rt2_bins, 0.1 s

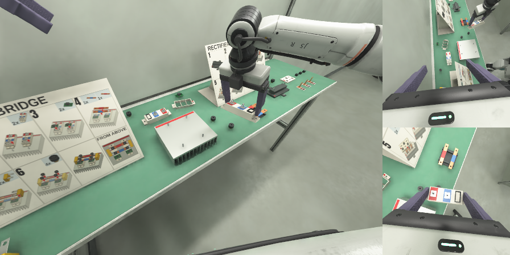R 519 -257 159, 14 -31 -94, -79 -61 9, 109. L 600 268 411, 26 -56 -79, -91 -42 0, 128. Base. Camera 149 -12 473, 67 -10 -73, -15 -99 0

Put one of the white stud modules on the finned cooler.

0 130 147 127 124 121 122 60 128 128 128 128 128 128 0 128 128 128
